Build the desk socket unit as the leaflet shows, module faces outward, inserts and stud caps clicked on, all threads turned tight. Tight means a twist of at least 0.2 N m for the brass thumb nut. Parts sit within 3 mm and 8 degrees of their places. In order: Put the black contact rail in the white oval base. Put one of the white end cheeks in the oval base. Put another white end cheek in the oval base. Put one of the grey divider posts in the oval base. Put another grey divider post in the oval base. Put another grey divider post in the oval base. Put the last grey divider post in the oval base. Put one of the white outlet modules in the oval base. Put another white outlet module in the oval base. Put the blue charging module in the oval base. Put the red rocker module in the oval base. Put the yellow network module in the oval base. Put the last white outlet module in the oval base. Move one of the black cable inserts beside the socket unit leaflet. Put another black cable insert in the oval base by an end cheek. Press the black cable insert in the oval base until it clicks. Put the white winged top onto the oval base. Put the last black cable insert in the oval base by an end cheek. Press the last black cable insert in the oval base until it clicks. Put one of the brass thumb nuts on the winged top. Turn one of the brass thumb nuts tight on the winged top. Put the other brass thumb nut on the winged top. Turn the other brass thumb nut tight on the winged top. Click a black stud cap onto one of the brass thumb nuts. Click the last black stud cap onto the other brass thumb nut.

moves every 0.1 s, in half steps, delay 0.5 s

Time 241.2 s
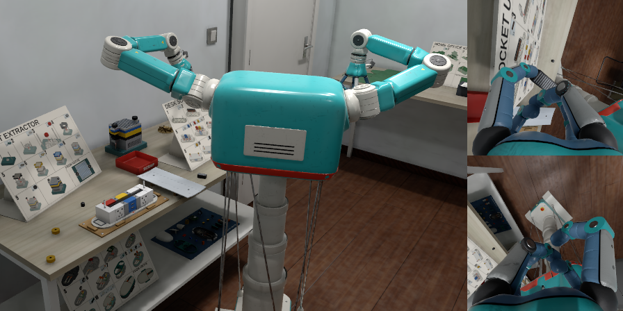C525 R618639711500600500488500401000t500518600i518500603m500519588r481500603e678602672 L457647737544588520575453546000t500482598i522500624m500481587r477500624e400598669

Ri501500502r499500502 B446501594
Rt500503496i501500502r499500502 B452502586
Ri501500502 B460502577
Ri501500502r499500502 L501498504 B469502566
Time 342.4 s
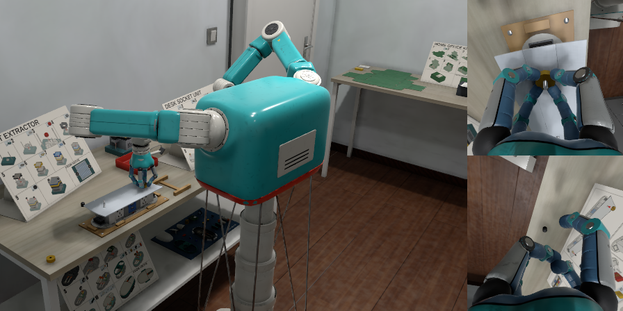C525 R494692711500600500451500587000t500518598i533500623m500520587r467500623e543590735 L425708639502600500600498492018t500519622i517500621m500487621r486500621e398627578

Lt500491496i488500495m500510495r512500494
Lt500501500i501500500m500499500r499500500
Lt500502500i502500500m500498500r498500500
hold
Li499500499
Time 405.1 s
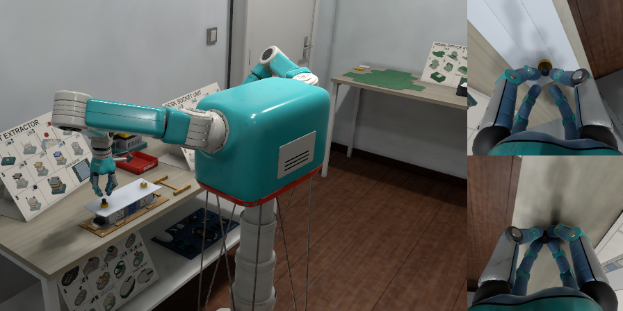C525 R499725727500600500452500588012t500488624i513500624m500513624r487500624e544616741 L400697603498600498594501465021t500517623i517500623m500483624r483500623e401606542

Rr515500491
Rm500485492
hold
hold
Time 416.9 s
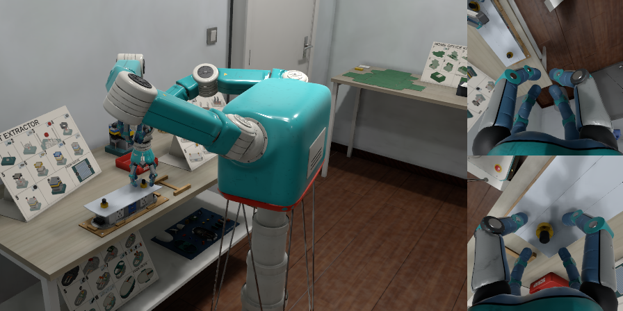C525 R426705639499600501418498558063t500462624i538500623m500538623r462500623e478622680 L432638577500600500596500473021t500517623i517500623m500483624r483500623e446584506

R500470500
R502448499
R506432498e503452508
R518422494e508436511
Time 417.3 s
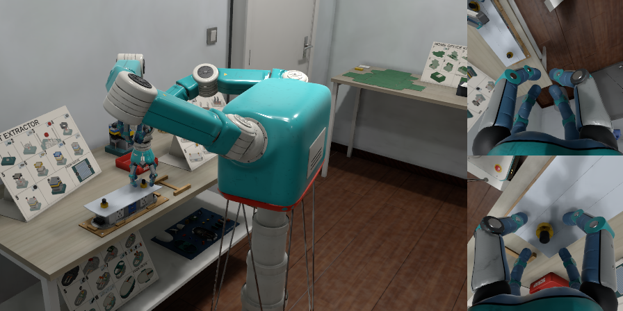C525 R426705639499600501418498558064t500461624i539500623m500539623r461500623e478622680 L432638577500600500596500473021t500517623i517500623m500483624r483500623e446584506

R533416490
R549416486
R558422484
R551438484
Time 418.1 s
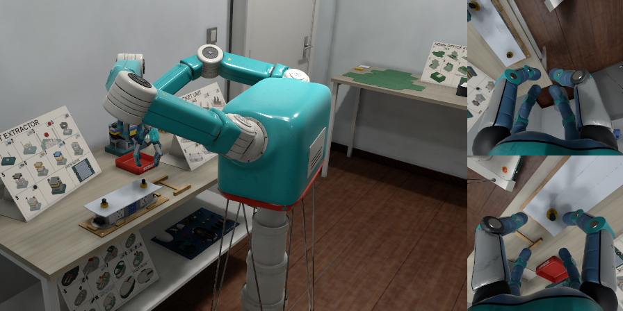C525 R432682637498600501418498558064t500461624i539500623m500539623r461500623e481604685 L432638577500600500596500473021t500517623i517500623m500483624r483500623e446584506

hold
hold
hold
R502498499
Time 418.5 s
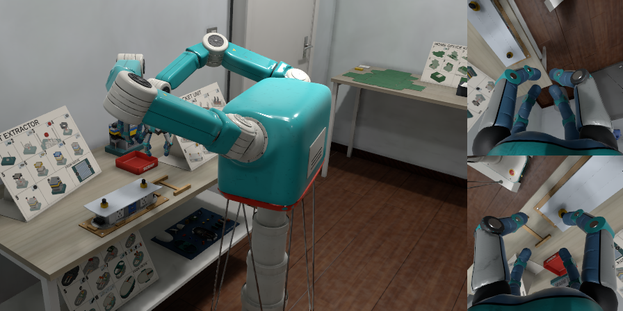C525 R440672635498600501418498558064t500461624i539500623m500539623r461500623e484595688 L432638577500600500596500473021t500517623i517500623m500483624r483500623e446584506

hold
hold
hold
hold
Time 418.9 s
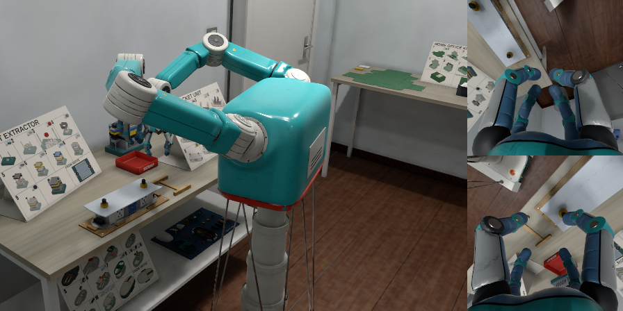C525 R440672635499600501418498558064t500461624i539500623m500539623r461500623e484595688 L432638577500600500596500473021t500517623i517500623m500483624r483500623e446584506

hold
hold
hold
hold
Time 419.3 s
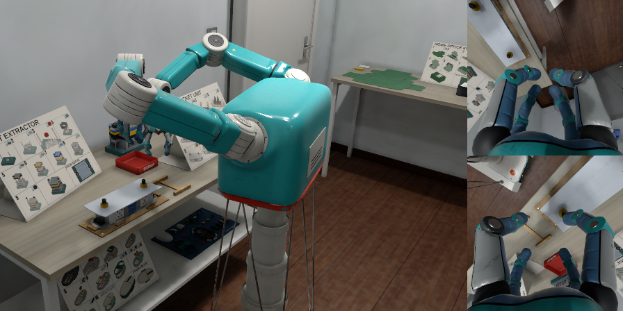C525 R440672635499600501418498558064t500461624i539500623m500539623r461500623e484595688 L432638577500600500596500473021t500517623i517500623m500483624r483500623e446584506

done
